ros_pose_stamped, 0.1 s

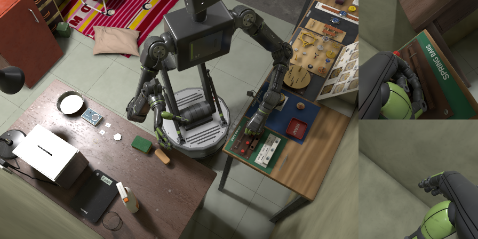R 492 -301 1249, 84 54 -7, 54 -84 6, 96, tips 15 -12 123, 21 106 124, 4 106 125, -13 107 122, -28 104 102. L 442 98 804, 3 -12 -99, -53 84 -12, 0, tips 18 -40 105, 19 -52 107, 7 -44 67, -9 -40 59, -21 -39 54. Base. Camera 951 -455 2338, -42 15 -90, 40 92 -3
right_pose: {position: {x: 0.4915, y: -0.3005, z: 1.2489}, orientation: {x: -0.696, y: -0.225, z: -0.659, w: 0.174}}
right_gripper: {position: 0.0960}
right_thumb: {thumb_x: 0.0149, thumb_y: -0.0120, thumb_z: 0.1231}
right_index: {index_x: 0.0211, index_y: 0.1056, index_z: 0.1242}
right_middle: {middle_x: 0.0039, middle_y: 0.1063, middle_z: 0.1253}
right_ring: {ring_x: -0.0126, ring_y: 0.1067, ring_z: 0.1216}
right_little: {little_x: -0.0281, little_y: 0.1044, little_z: 0.1022}
left_pose: {position: {x: 0.4425, y: 0.0979, z: 0.8040}, orientation: {x: 0.279, y: -0.958, z: 0.062, w: 0.003}}
left_gripper: {position: 0.0000}
left_thumb: {thumb_x: 0.0179, thumb_y: -0.0400, thumb_z: 0.1047}
left_index: {index_x: 0.0193, index_y: -0.0517, index_z: 0.1067}
left_middle: {middle_x: 0.0067, middle_y: -0.0441, middle_z: 0.0668}
left_ring: {ring_x: -0.0095, ring_y: -0.0396, ring_z: 0.0587}
left_little: {little_x: -0.0211, little_y: -0.0394, little_z: 0.0535}
base: {forward: 0.0000, left: 0.0000, turn_left: 0.000}

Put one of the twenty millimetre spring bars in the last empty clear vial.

right_pose: {position: {x: 0.4913, y: -0.3005, z: 1.2490}, orientation: {x: -0.695, y: -0.226, z: -0.660, w: 0.174}}
left_pose: {position: {x: 0.4478, y: 0.1014, z: 0.8180}, orientation: {x: 0.278, y: -0.958, z: 0.067, w: -0.001}}
left_thumb: {thumb_x: 0.0179, thumb_y: -0.0410, thumb_z: 0.1047}
left_index: {index_x: 0.0193, index_y: -0.0497, index_z: 0.1067}
left_middle: {middle_x: 0.0067, middle_y: -0.0441, middle_z: 0.0646}
left_ring: {ring_x: -0.0095, ring_y: -0.0407, ring_z: 0.0574}
left_little: {little_x: -0.0211, little_y: -0.0404, little_z: 0.0522}
